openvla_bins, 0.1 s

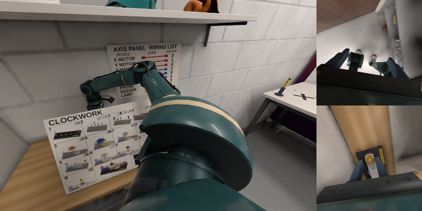R -323 86 646, 2 82 57, 33 53 -78, 35. L -284 599 272, -8 77 63, 18 -61 77, 110. Base. Head -72 34. Camera 1313, 0 -82 -57

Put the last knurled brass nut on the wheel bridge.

136 120 126 128 118 122 90 128 128 128 128 128 128 255 128 128 128 128 128
